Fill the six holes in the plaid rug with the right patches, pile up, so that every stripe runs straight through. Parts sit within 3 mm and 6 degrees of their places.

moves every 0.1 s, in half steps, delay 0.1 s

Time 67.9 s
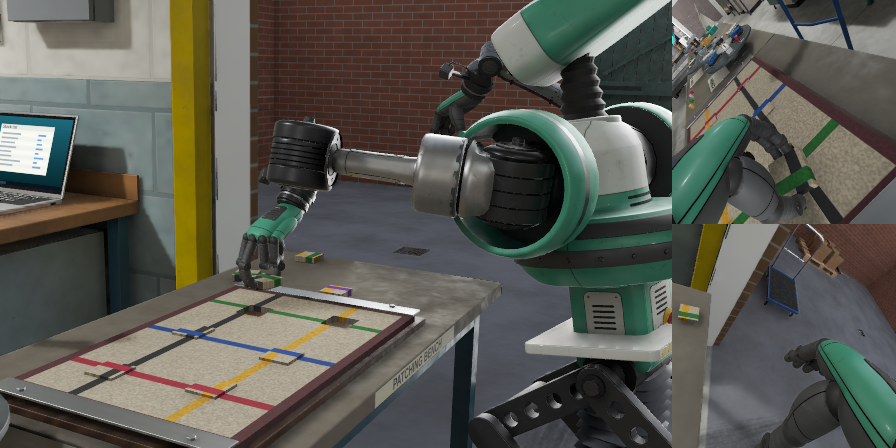C512 R565544682499600502450498587096t515488623i521606624m504606625r487607622l472604602e654532653 L468597585499600499560501580047t515487625i524425626m507425626r491460565l479461558e490532524

L492512461498474499500e497492490
L493508472498480499500e499494491
hold
L497500495
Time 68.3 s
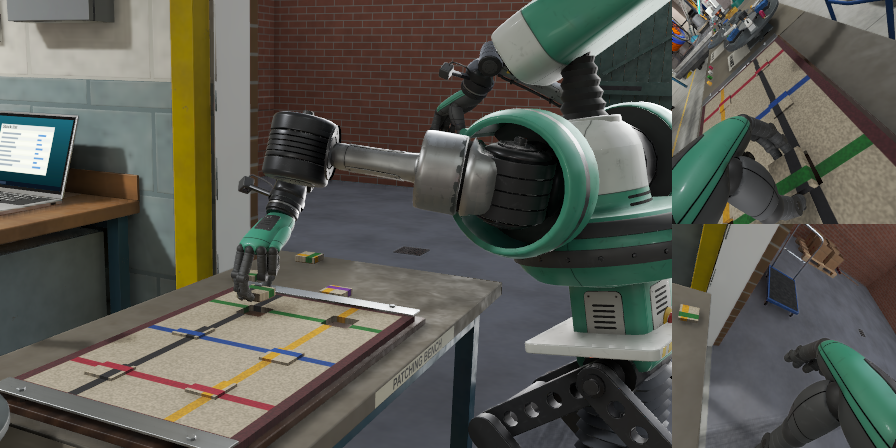C512 R565544682499600502450498587096t515488623i521606624m504606625r487607622l472604602e655532653 L467600578499600498545502589047t515487625i524425626m507425626r491460565l479461558e490530522

L500498500500500500500
hold
L500500500
L501510498500498500500
L501518496e501498503
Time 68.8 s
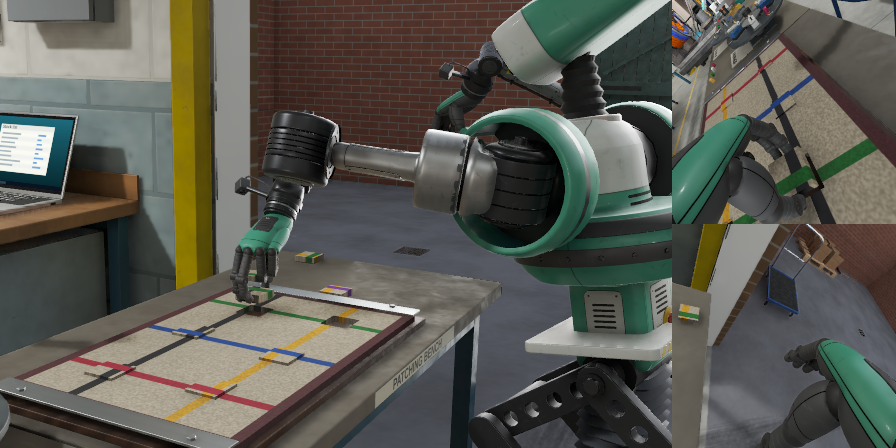C512 R565544682499600502450498587096t515488623i521606624m504606625r487607622l472604602e655532653 L467600578499600498545502589047t515487625i524425626m507425626r491460565l479461558e490531522

L501520496e502494507
L501518498e503494505
L500516500e502500507
L500510500
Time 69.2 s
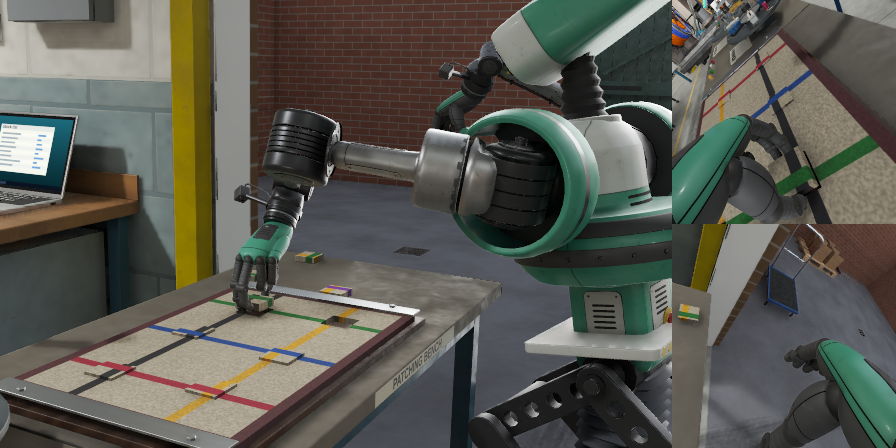C512 R565544682499600502450498587096t515488623i521606624m504606625r487607622l472604602e655532653 L467604577499600498544502590047t515487625i524425626m507425626r491460565l479461558e490530523

hold
hold
L500502500
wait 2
Lt500499500m500501500
Lt500501500i500499500m500499500
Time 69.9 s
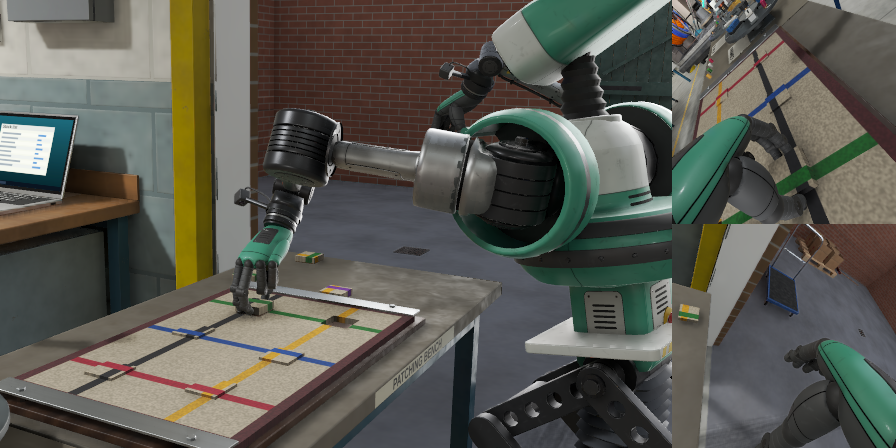C512 R565544682499600502450498587096t515488623i521606624m504606625r487607622l472604602e654532653 L467605577499600499544502590047t515487625i524425626m507425626r491460565l479461558e490530523

Lt500502500i500498500m500498500
Lt500503500i500497500m500498500
L500500500t500504500i500497500m500497500
Lt500508500i500493500m500493500
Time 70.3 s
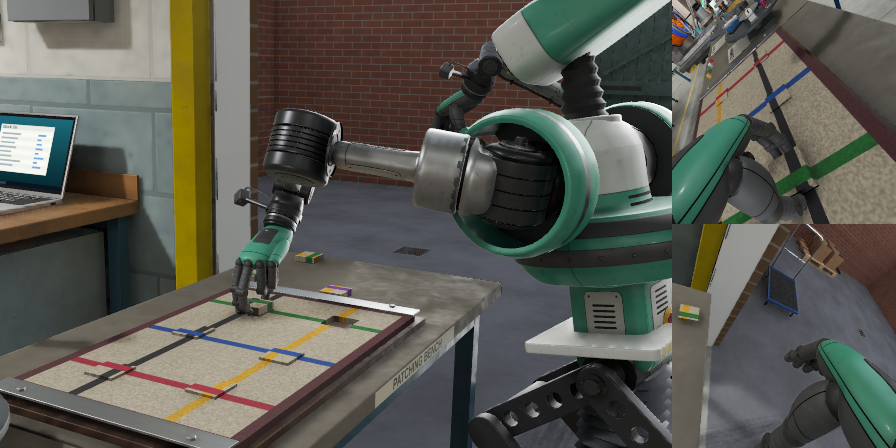C512 R565544682499600502450498587096t515488623i521606624m504606625r487607622l472604602e654532653 L467605577499600499544502590050t515488625i524422626m507423626r491460565l479461558e490530523

Lt500508500i500493500m500492500r500500501l500500501
Lt500507500
hold
Lt500502499
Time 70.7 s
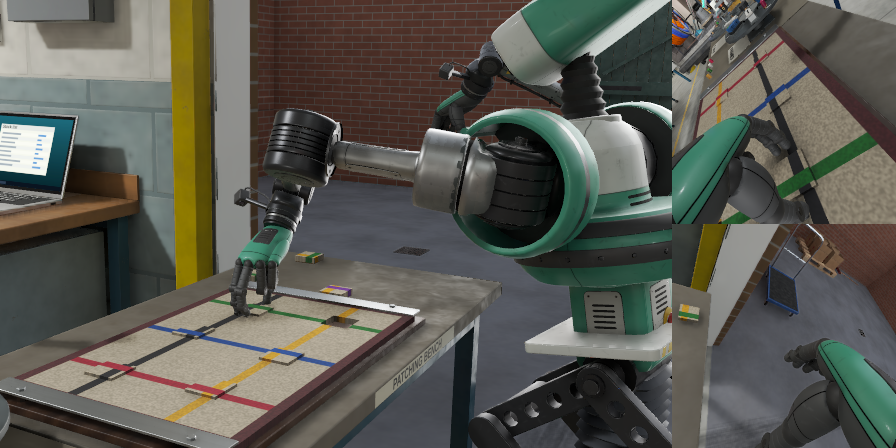C512 R565544682499600502450498587096t515488623i521606624m504606625r487607622l472604602e655532653 L467605577499600498544502590067t515497625i524415626m507415626r491460566l479461559e490530523

Lt500500499
Lt500498500
Lt500495500
hold
L501494498t500496500
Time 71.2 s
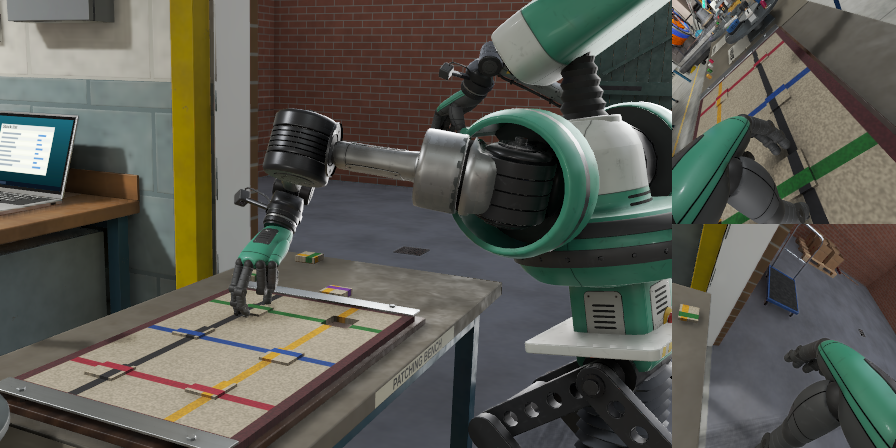C512 R565544682499600502450498587096t515488623i521606624m504606625r487607622l472604602e655532653 L467605577499600498544502590064t515493624i524415626m507415626r491460566l479461559e490530523

L501488498
L500480500
L500474500
L500480500
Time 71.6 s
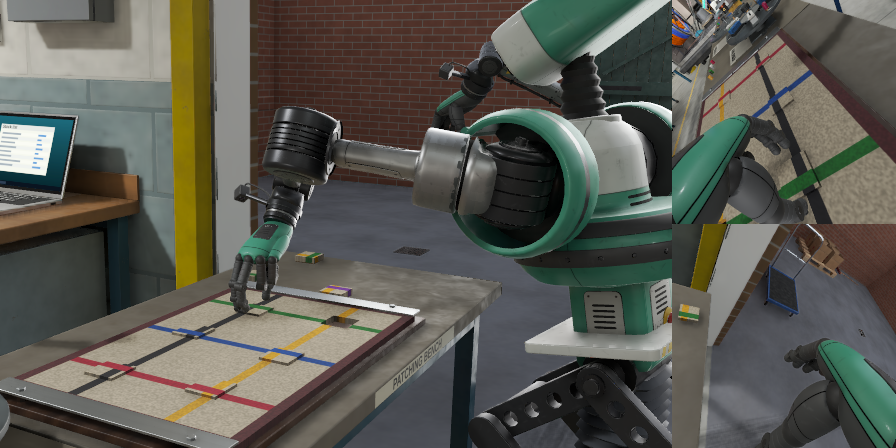C512 R565544682499600502450498587096t515488623i521606624m504606625r487607622l472604602e654532653 L467601577499600498544502590062t515492624i524415626m507415626r491460566l479461559e490528522

hold
hold
L492482497500506500500
L482464492500514500500
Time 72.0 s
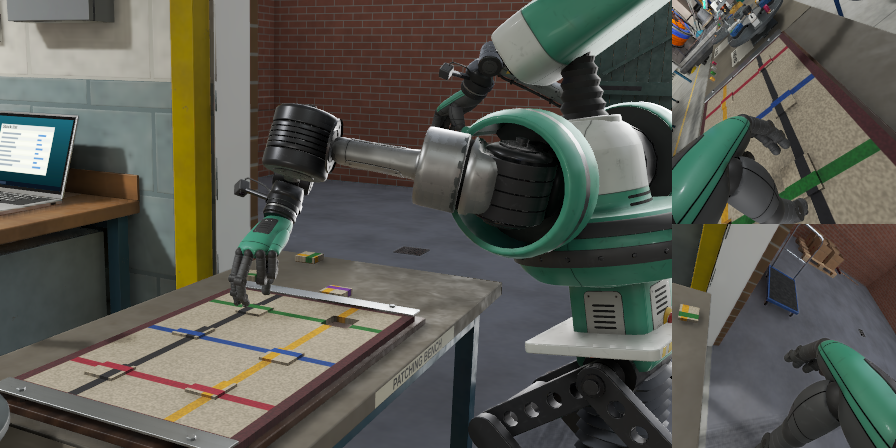C512 R565544682499600502450498587096t515488623i521606624m504606625r487607622l472604602e655532653 L466599577499600498546502589062t515492624i524415626m507415626r491460566l479461559e490528522

L471446486500524500500
L461438483500530500500
L456434481500534500500
L454434480500538500500e500462451
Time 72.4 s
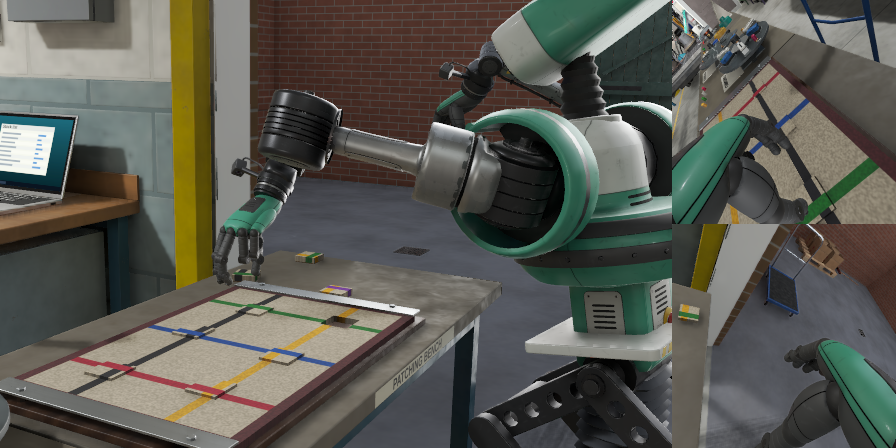C512 R565544682499600502450498587096t515488623i521606624m504606625r487607622l472604602e655532653 L459587574499600499563502578062t515492624i524415626m507415626r491460566l479461559e489522514

L452438480499540502500
L452442480499540502500
L451450481500538500500
L452458480500538500500
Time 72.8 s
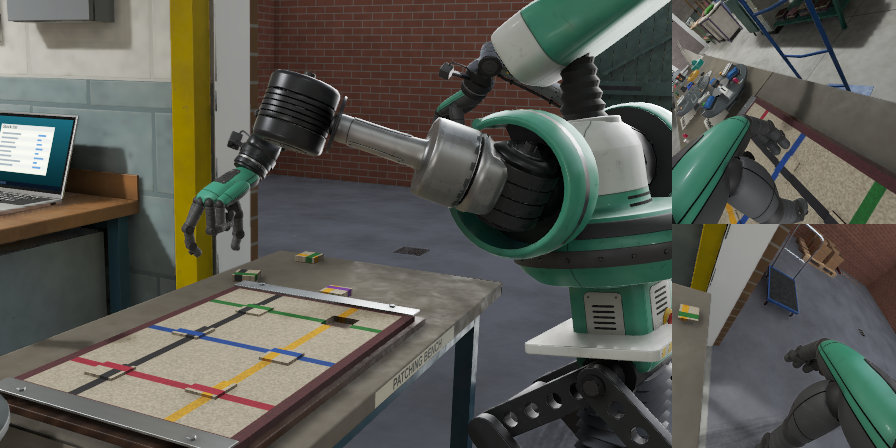C512 R565544682499600502450498587096t515488623i521606624m504606625r487607622l472604602e654532653 L449575570499600499582501557062t515492624i524415626m507415626r491460566l479461559e489516503

L450466479500540500500
L452472480500540500500
L455478483499536502500e503498459
L460486482499534502500e504498463
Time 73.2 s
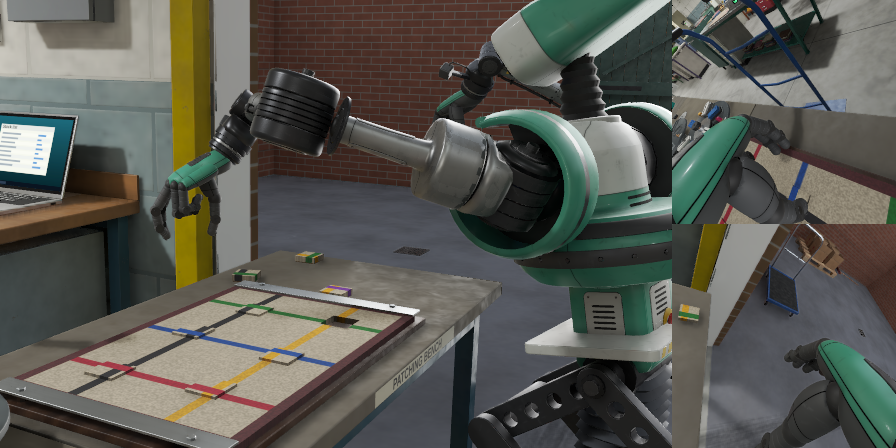C512 R565544682499600502450498587096t515488623i521606624m504606625r487607622l472604602e654532653 L438569566499600499595501532062t515492624i524415626m507415626r491460566l479461559e489516494

L467492485500528500500
L476498490500520500500
L485498495
hold
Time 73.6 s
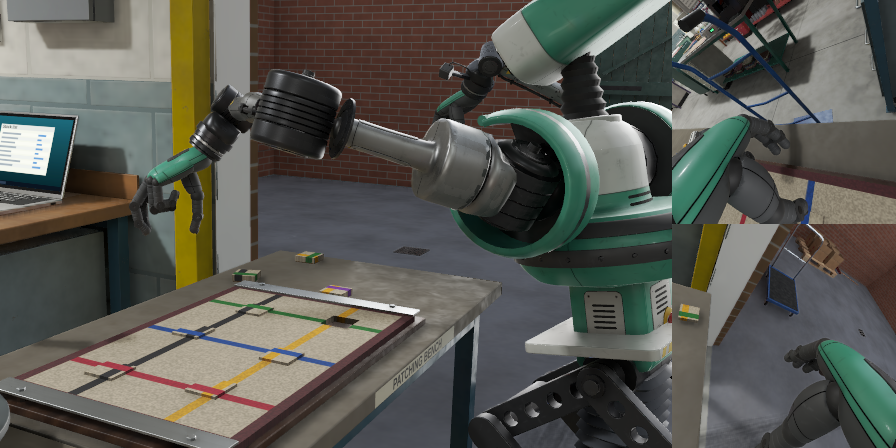C512 R565544682499600502450498587096t515488623i521606624m504606625r487607622l472604602e655532653 L433568564499600499598502517062t515491624i524415626m507415626r491460566l479461559e490516489

hold
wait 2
B500499501
B499497507
B499492520
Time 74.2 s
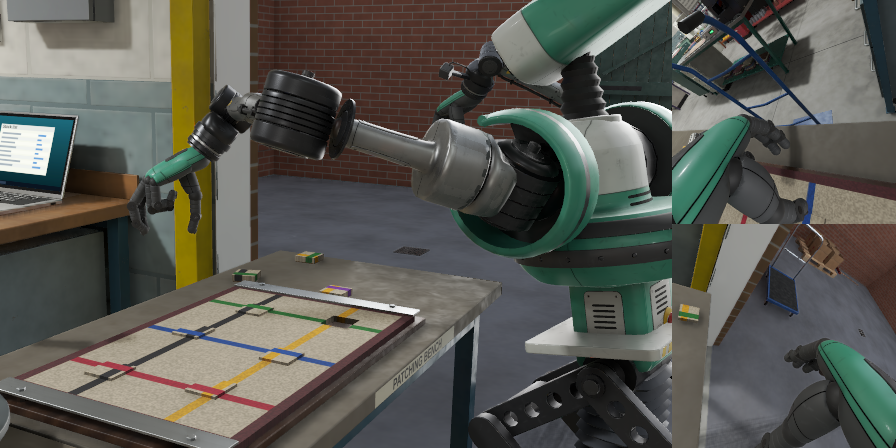C512 R564544682499600502450498586096t515488623i521606624m504606625r487607622l472604602e654532653 L433568564498600499598502518062t515492624i524415626m507415626r491460566l479461559e490516489

B498486535
B498481548
B497477559
B497473568
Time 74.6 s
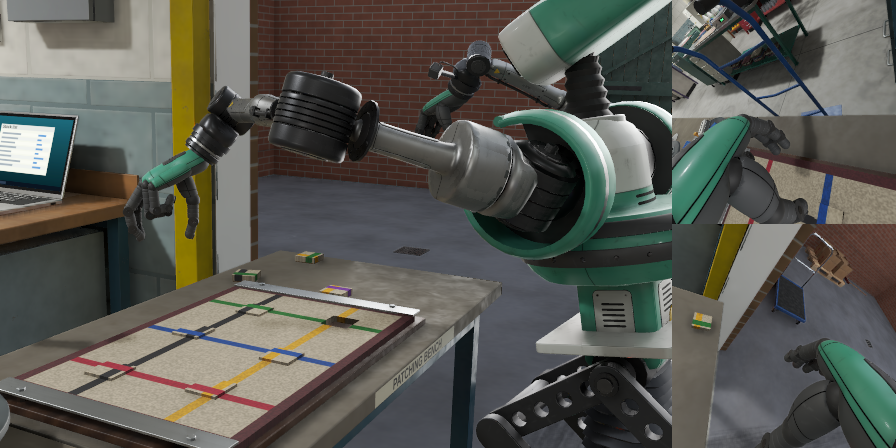C512 R553544680499600502441498580096t515488623i521606624m504606625r487607622l472604602e643532663 L435568549499600499596502529062t515492624i524415626m507415626r491460566l479461559e502516479

B497470574
B498469576
B498470576
L499500502500502500500 B497471573
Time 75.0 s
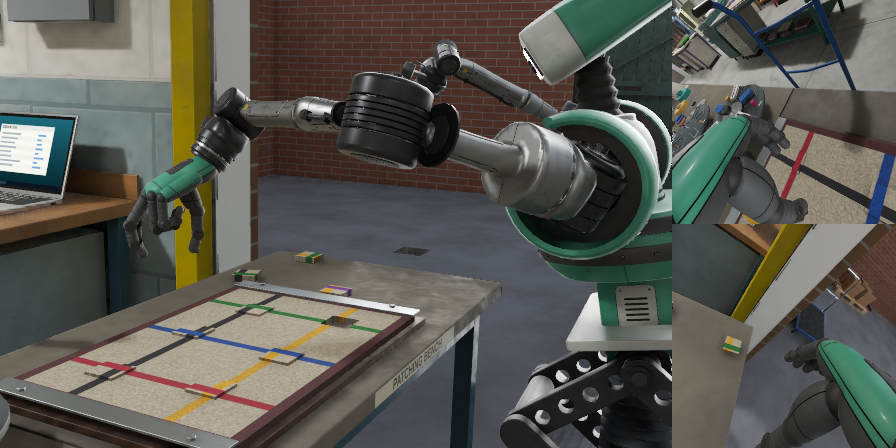C512 R531544674499600501425498566096t515488623i521606624m504606625r487607622l472604602e622532677 L444568520499600499588502548062t515492624i524415626m507415626r491460566l479461559e525516467

B497474568
B498477559
B498481547
B498486534
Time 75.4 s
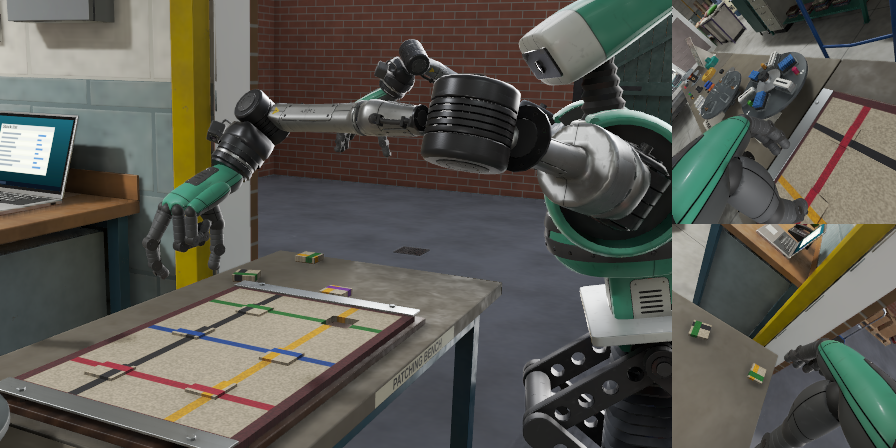C512 R513544665499600501414498551096t515488623i521606624m504606625r487607622l472604602e603532684 L456568498499600499578502563062t515491624i524415626m507415626r491460566l479461559e544516460

B499493519
hold
hold
hold
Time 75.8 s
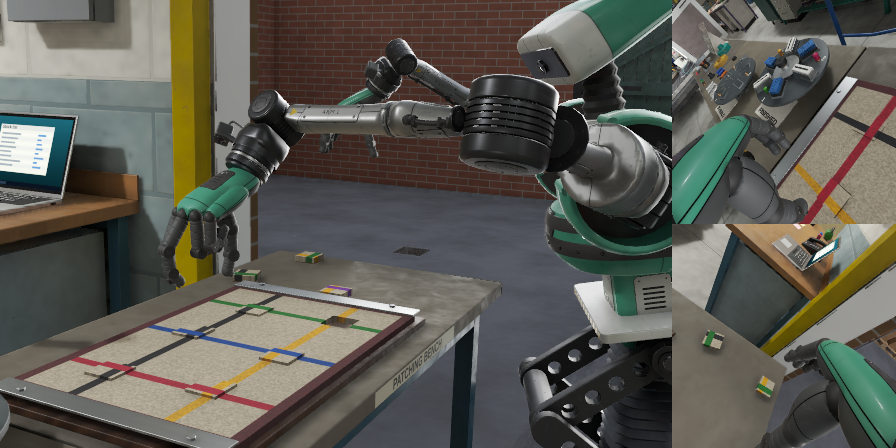C512 R508544662499600501412498547096t515488623i521606624m504606625r487607622l472604602e600532685 L460568492499600499574502567062t515491624i524415626m507415626r491460566l479461559e548516459

hold
hold
hold
Ri501500500r500494501l500499500
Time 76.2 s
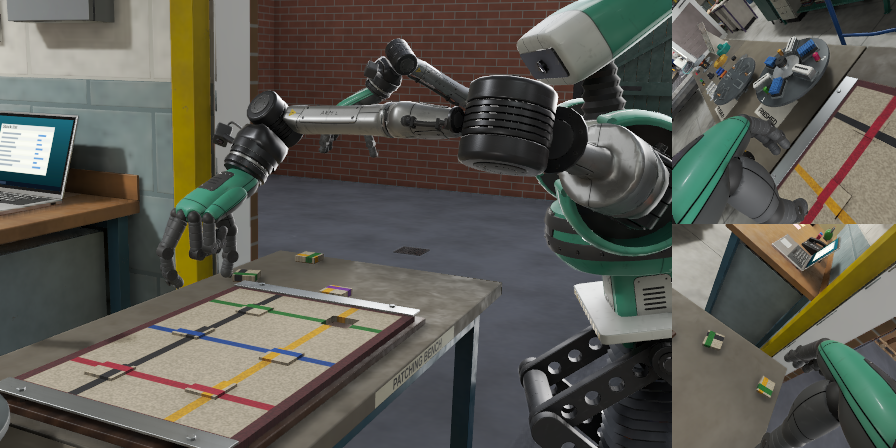C512 R509544662498600501412498547096t515488623i521606624m504606625r487607622l472604602e600532685 L460568492499600499574502567062t515491624i524415626m507415626r491460566l479461559e548516459

Ri502500500m501500500r500467498l502482507
Rm502500500r502439474l505451500
Ri502500500m502500500r502447453l507439474
Rr504473453l505459452
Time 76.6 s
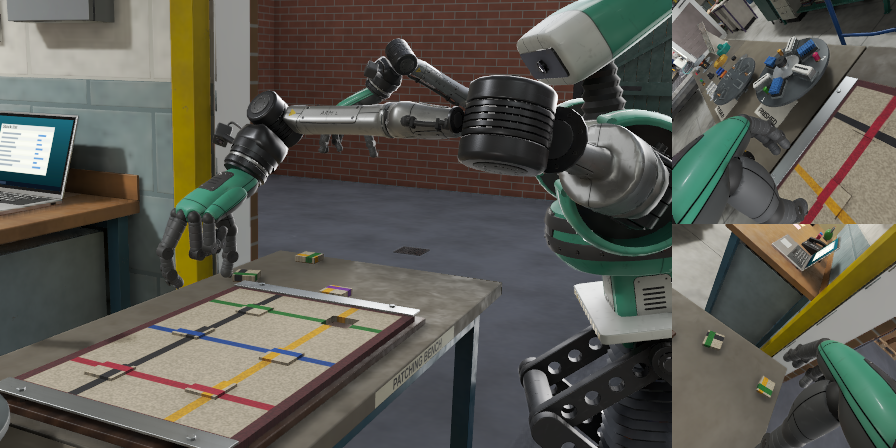C512 R508544662499600501412498547096t515488623i523605624m505606625r487553606l474565607e600532685 L460568492499600499574502567062t515491624i524415626m507415626r491460566l479461559e548516459

Rl503486463
Rr500499492l500500483
Rr500500498
R499500502500504500500t500505501i500492501m500495500r500501496l501501497
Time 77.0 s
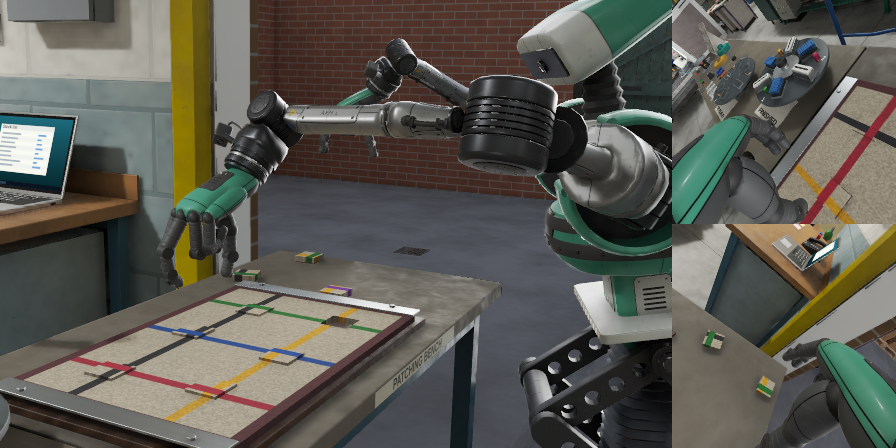C512 R508544662498600501412498547096t515488623i524605624m506606625r490540570l478538562e600532685 L460568492499600499574502567062t515491624i524415626m507415626r491460566l479461559e548516459

R496502507500510500500t500510501i500486501m500489500
R492506512500518500500t500511501i500487500m500488500r500500498
R486512516500526500500t500513500i500489500m500488500
R483518520500532500500t500511500i500495500m500489500
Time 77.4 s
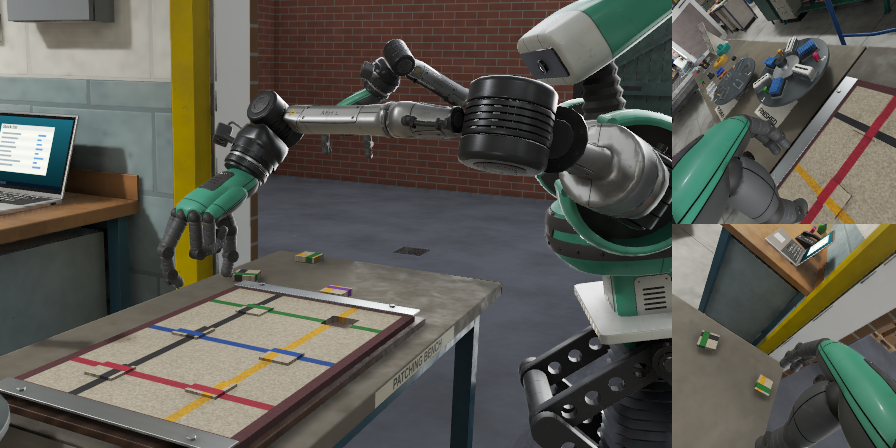C512 R507545664499600501416498555078t515499624i524590625m506594625r490540566l479539560e598532685 L460568492499600499574502567062t515492624i524415626m507415626r491460566l479461559e548516459

R482526523500538500500t500505500i500496500m500495500
R481532525500540500500i500499500m501500500
R480536527500540500500t500507500i500496500m500498500r500500499l500500499
R481538525502540501500t500501500i500499500m500498500l499500500
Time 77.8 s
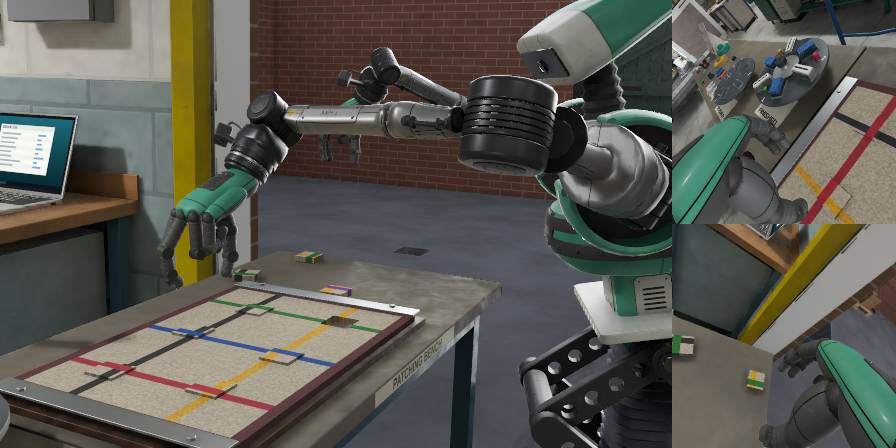C512 R503551669499600501434499575065t515506624i524586625m507588625r490540566l479539560e592533683 L460568492499600499574502567062t515492624i524415626m507415626r491460566l479461559e548516459

R481542525502540501500t500504500i500497500m500497500l500500499
R479546525500538500500t500499500i500501500m500499500l500500501
R479548525500538500500l501500500
R481552525502540501500
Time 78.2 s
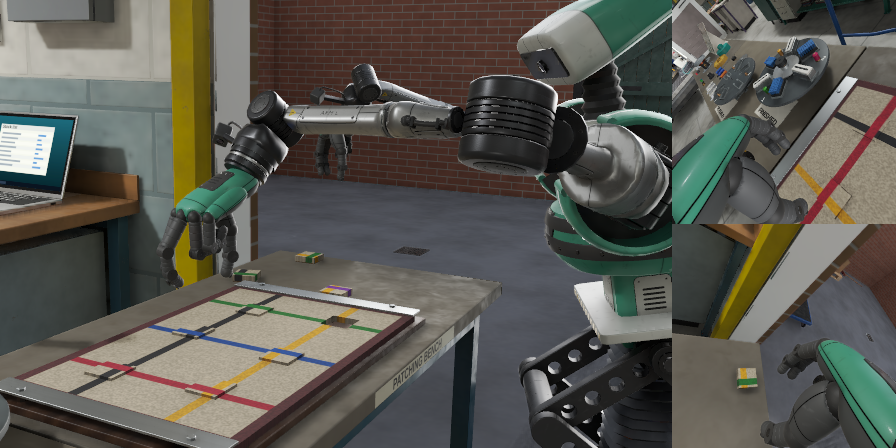C512 R499560674500600501458499591060t515510624i524584625m506585625r490540566l478539559e586535681 L460568492499600499574502567062t515492624i524415626m507415626r491460566l479461559e548516459

R481554525502540501500
R481556525500540500500
R481558525500540500500
R481562525500540500500
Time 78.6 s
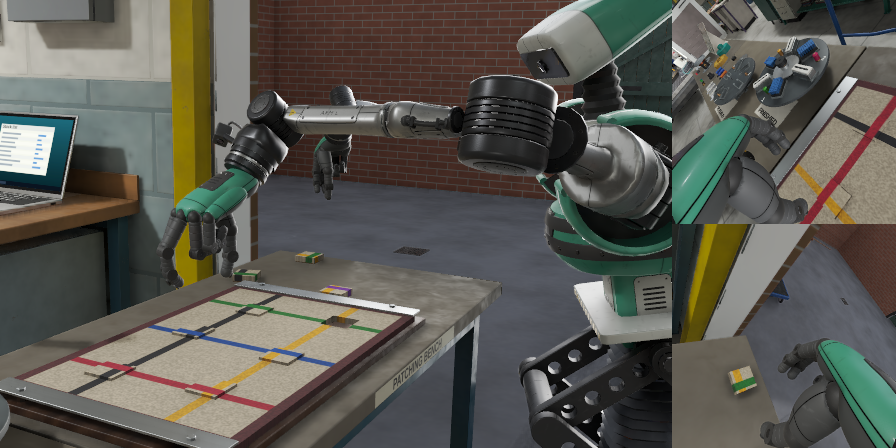C512 R495572680500600501486499599061t515509624i524585625m506585625r490540566l479539559e579539677 L460568492499600499574502567062t515491624i524415626m507415626r491460566l479461559e548516459

R480564527502538501500
R481566525502538501500
R479568525499540502500
R481566525500540500500
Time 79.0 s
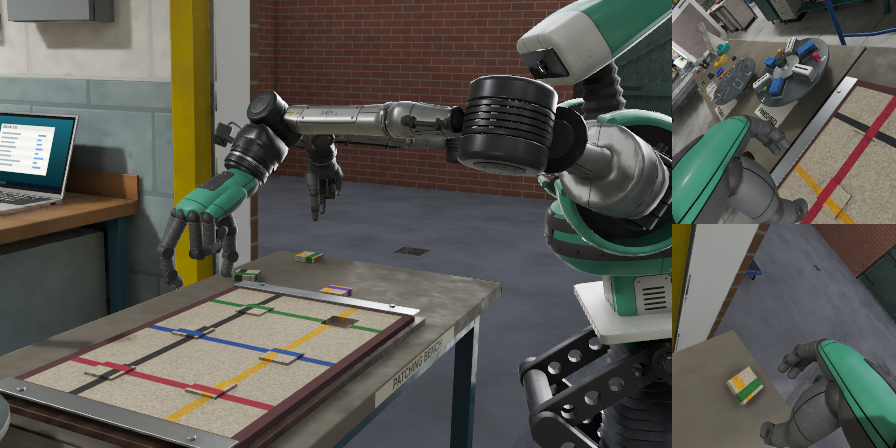C512 R491586685501600502514498599061t515509624i524585625m506585625r490540566l479539559e570543671 L460568492499600499574502567062t515492624i524415626m507415626r491460566l479461559e548516459

R482562523500536500500
R485554520502530501500
R489546515502524501500
R492532510502516501500
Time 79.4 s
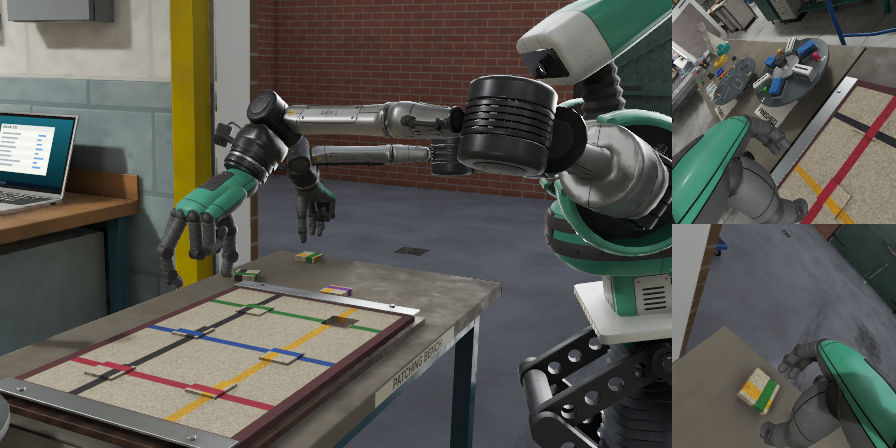C512 R488598690501600502538498592061t515509624i524585625m506585625r490540566l479539559e562547662 L460568492499600499574502567062t515491624i524415626m507415626r491460566l479461559e548516459

R496514505
R499502502499502502500
hold
hold
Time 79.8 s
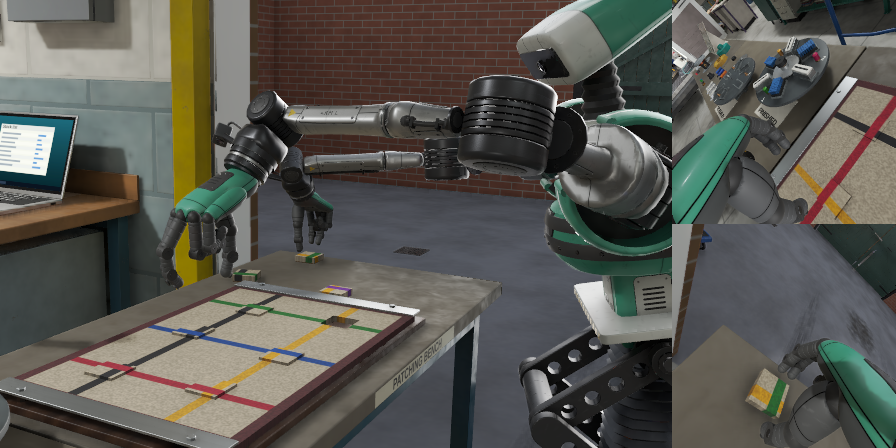C512 R487601691501600501543498590061t515509624i524585625m506585625r490540566l479539559e560548660 L460568492499600499574502567062t515491624i524415626m507415626r491460566l479461559e548516459

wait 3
R500498500
hold
R499498497
hold
R500500500
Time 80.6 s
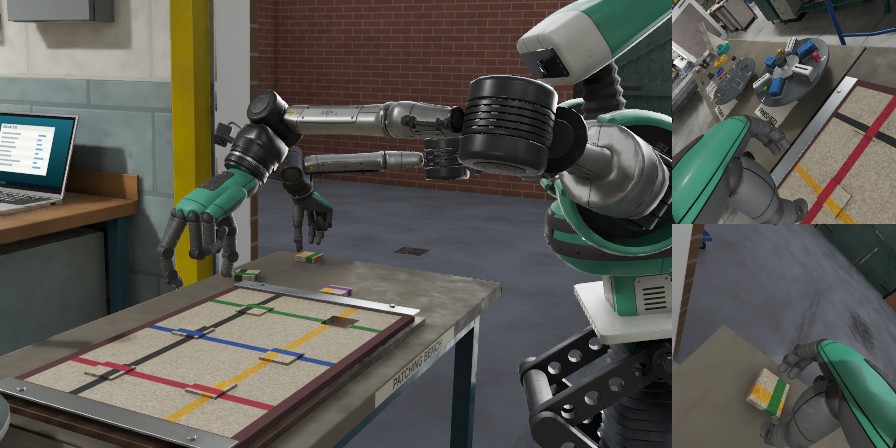C512 R487601691501600501543498590061t515509624i524585625m506585625r490540566l479539559e560548660 L460568492499600499574502567062t515491624i524415626m507415626r491460566l479461559e548516459

R505506504
R508512507
R509516510500502500500
R511518510
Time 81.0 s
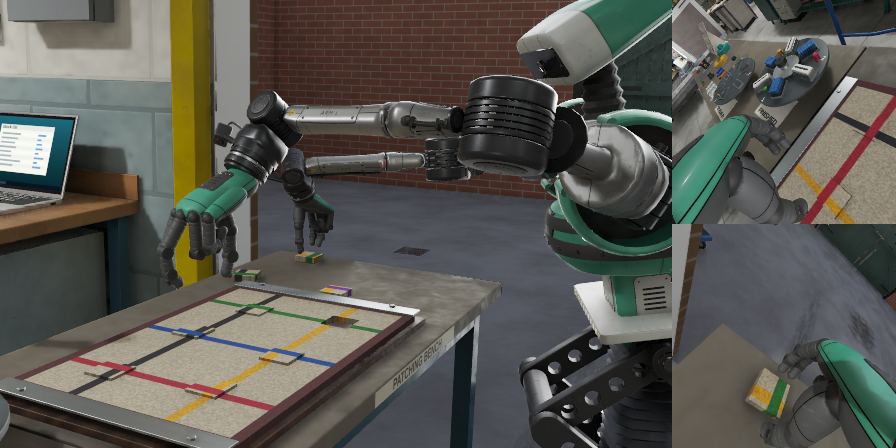C512 R488603692501600501544498590061t515509624i524585625m506585625r490540566l479539559e561549661 L460568492499600499574502567062t515491624i524415626m507415626r491460566l479461559e548516459

R511518510500502500500
R509516510500502500500
R507516504
R504518501
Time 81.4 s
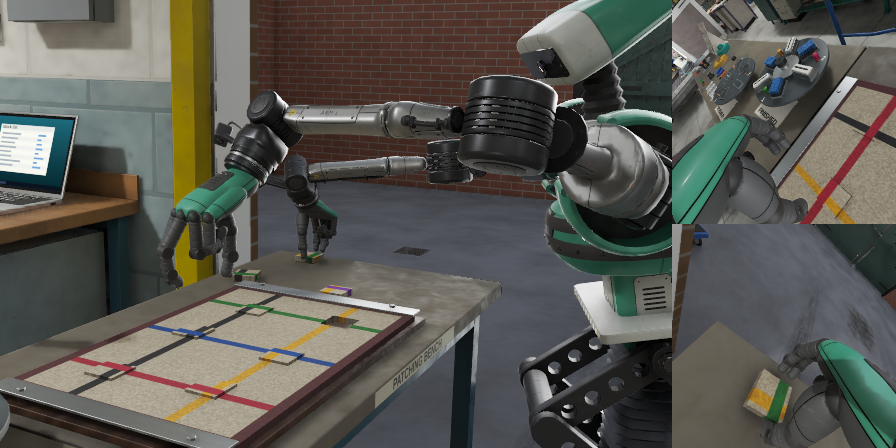C512 R490607694501600501545498589061t515509624i524585625m506585625r490540566l479539559e562550662 L460568492499600499574502567062t515491624i524415626m507415626r491460566l479461559e548516459

R500518500
R500514500
hold
hold
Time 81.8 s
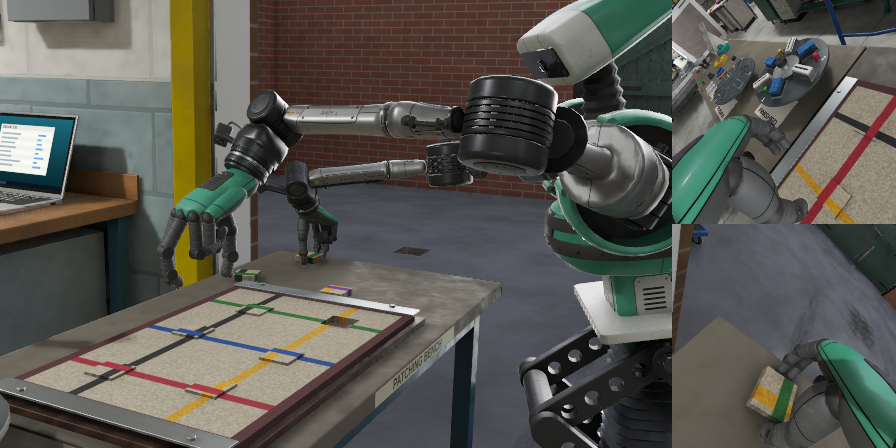C512 R490609694501600501545499589061t516509624i524585625m506585625r490540566l479539559e562551661 L460568492499600499574502567062t515491624i524415626m507415626r491460566l479461559e548516459

R500500500t499505500i500495500m500495500
R500498500
Ri500495500m500495500
Rt500504500i500496500m500496500
